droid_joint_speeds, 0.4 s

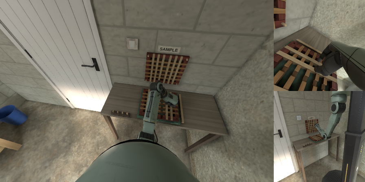R joints 13 23 94 -42 -104 76, 599 -261 74, 10 -8 -99, -21 -98 6, 8, tips 20 37 149, 21 75 150, 9 53 83, -14 48 75. Torso joints 619. Base. Head 1 49. Camera 108 3 796, 65 1 -76, 2 -100 0

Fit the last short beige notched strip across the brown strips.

[0.39, 0.17, -0.27, 0.05, 0.23, -0.42, 0.93, 0.000, 0.000, 0.000, 0.000, 0.000, 0.000, -0.002, 0.000, 0.004, 0.000, 0.001, 0.003, 0.000, 0.000, 0.000, 0.000, 0.00, 0.00]
